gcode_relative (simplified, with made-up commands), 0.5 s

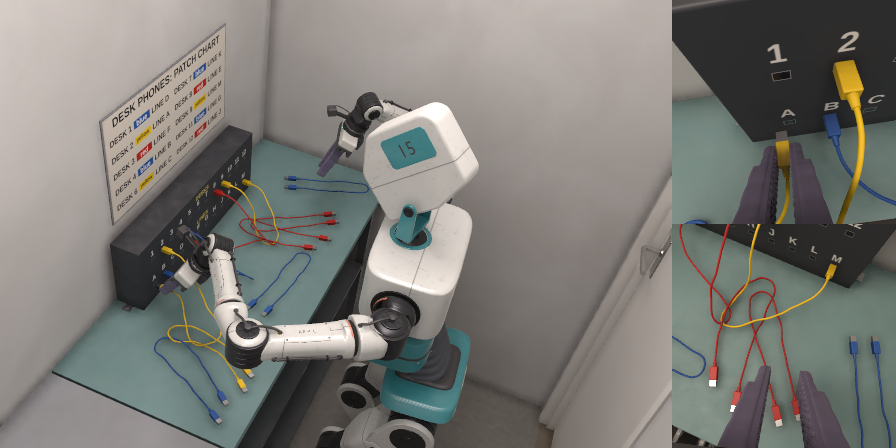R 396 -348 216, 40 8 -91, 21 -98 0, 28. L 645 147 77, 58 -3 -82, -7 -100 -1, 13. Camera -20 1265 1472, 16 -73 -66, -94 -31 12

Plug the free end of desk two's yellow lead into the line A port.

T2 G91 G1 X4.4 Y-10.3 Z-8.4 A0.0 B-0.1 C0.3 S0.0
